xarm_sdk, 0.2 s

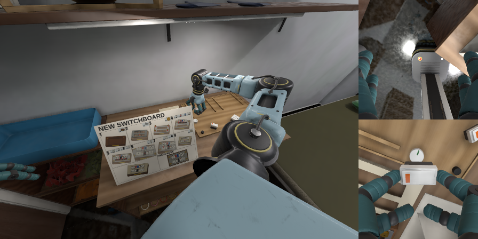R 343 -581 127, 1 0 -100, -98 22 -1, 41, tips 19 -28 132, 19 29 131, -19 14 109, -19 -13 109. L 523 142 271, 0 0 -100, 0 -100 0, 112, tips 19 66 131, 19 -66 131, -19 -66 131, -19 66 131. Base. Head -54 46. Camera 100 -68 627, 40 -57 -72, -81 -58 0
right.set_servo_cartesian([343.4, -581.3, 126.7, -179.6, 0.2, -102.4])
right.set_gripper_position(312)
right.move_thumb(19.5, -28.1, 131.6)
right.move_index(18.6, 29.0, 131.1)
right.move_middle(-18.6, 14.0, 108.7)
right.move_ring(-18.6, -13.3, 109.0)
left.set_servo_cartesian([522.6, 141.5, 271.2, -179.9, 0.1, 0.0])
left.set_gripper_position(850)
left.move_thumb(18.6, 66.1, 131.0)
left.move_index(18.6, -66.1, 131.0)
left.move_middle(-18.6, -66.1, 131.0)
left.move_ring(-18.6, 66.1, 131.0)
base.move(0.0, 0.0, 0.0)
head.move(-54.4, 45.8)

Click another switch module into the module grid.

right.set_servo_cartesian([405.7, -525.0, 128.6, -179.0, 0.3, -108.4])
right.set_gripper_position(197)
right.move_thumb(19.5, -23.9, 130.8)
right.move_index(18.6, 22.2, 130.0)
right.move_middle(-18.6, 14.0, 108.6)
left.set_servo_cartesian([522.3, 141.7, 271.2, -179.9, 0.1, 0.0])
head.move(-54.2, 45.8)
